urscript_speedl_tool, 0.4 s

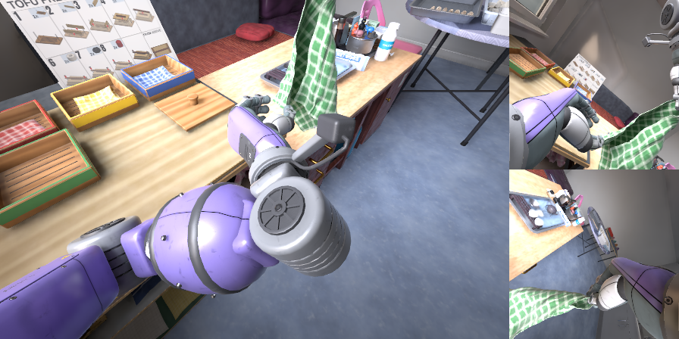R 103 58 407, 41 86 -30, 69 -7 72, 0, tips 17 46 123, 22 54 127, 5 43 123, -12 47 122. L 33 208 305, 44 22 87, 89 0 -45, 24, tips 15 -27 125, 21 -66 125, 4 -66 125, -13 -67 121. Base. Head 0 50. Camera 435, 0 77 64, 100 0 0

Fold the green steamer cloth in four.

speedl(in_tool([0.000, 0.000, 0.000, 0.00, 0.00, 0.00]), a=5) # right
rq_move(255) # right
set_thumb([0.000, 0.000, 0.000]) # right
set_index([0.000, 0.000, 0.000]) # right
set_middle([0.000, 0.000, 0.000]) # right
set_ring([0.000, 0.000, 0.000]) # right
speedl(in_tool([-0.027, 0.037, 0.012, 0.61, 0.09, -0.13]), a=5) # left
rq_move(192) # left
set_thumb([0.000, 0.000, 0.000]) # left
set_index([0.000, 0.000, 0.000]) # left
set_middle([0.000, 0.000, 0.000]) # left
set_ring([0.000, 0.000, 0.000]) # left
set_base([0.000, 0.000, 0.000])
set_head([0.00, 0.00])
